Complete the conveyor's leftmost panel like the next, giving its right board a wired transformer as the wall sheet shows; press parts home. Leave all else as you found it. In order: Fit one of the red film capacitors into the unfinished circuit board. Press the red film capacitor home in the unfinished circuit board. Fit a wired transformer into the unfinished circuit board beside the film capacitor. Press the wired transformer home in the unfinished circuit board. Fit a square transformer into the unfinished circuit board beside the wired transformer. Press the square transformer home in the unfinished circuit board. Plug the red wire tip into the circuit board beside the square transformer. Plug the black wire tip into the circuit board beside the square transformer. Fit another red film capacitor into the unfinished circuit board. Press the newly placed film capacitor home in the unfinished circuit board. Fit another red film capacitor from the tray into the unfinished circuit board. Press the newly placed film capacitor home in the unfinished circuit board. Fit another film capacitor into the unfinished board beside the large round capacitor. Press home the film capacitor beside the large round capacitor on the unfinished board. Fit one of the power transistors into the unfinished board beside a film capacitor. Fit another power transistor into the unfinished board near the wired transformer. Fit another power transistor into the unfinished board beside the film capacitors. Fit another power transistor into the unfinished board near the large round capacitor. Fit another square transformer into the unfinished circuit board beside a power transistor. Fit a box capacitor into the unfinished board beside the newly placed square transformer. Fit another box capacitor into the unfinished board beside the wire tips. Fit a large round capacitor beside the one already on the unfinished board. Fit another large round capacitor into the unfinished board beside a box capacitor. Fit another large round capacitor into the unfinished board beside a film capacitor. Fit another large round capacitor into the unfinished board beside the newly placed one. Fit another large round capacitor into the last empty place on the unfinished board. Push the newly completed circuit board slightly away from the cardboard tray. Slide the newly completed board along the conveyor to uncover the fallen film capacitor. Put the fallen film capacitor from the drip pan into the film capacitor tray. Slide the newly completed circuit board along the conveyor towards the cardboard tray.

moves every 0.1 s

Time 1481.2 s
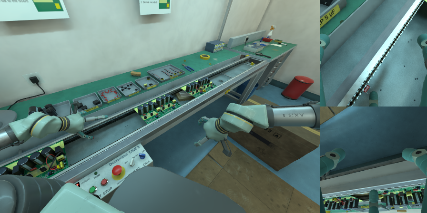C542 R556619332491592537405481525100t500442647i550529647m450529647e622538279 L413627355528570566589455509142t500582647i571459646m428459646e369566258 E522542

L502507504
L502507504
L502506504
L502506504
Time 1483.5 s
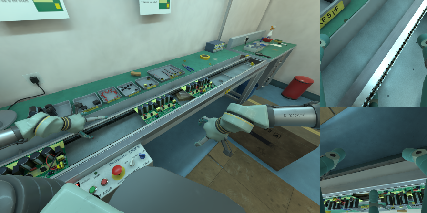C542 R556619332491592537405481525100t500442647i550529647m450529647e622538279 L410632359528570566589456509142t500582647i571459646m429460647e369566262 E522542

Lm499498499
hold
L506503499
L507504498
L509503497
L511503496m498498499
L513503494
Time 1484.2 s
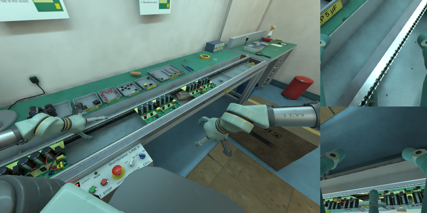C542 R556619332491592537405481525100t500442647i550529647m450529647e622538279 L411632358528570566589456510142t500582647i571459646m430459647e369567261 E522542

L514503494
L514504493m497499498
L515503493m496499498
L515503492
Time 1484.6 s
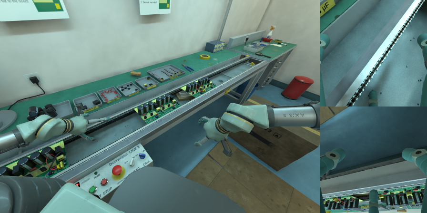C542 R556619332491592537405481525100t500442647i550529647m450529647e622538279 L415632355528570566589456510142t500582647i571459646m430459647e369568260 E522542

L515503492
L515503493
L515503493m496499499
L514503493
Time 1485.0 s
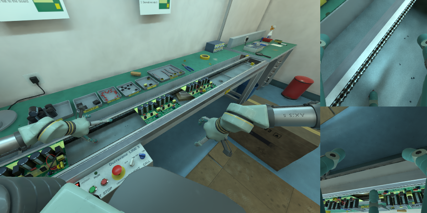C542 R556619332491592537405481525100t500442647i550529647m450529647e622538279 L418631353528570566589456510142t500582647i571459646m429459646e370570259 E522542

L514504493
L514504494
L513504494
L511503495
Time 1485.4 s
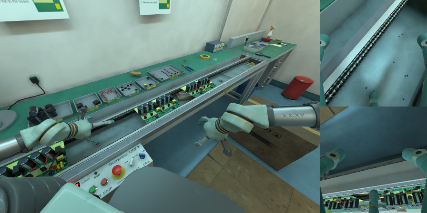C542 R556619332491592537405481525100t500442647i550529647m450529647e622538280 L422631350528570566589456509142t500582647i571459646m429460647e370571259 E522542

L509503496
L508503498m497498499
hold
Lm498498499
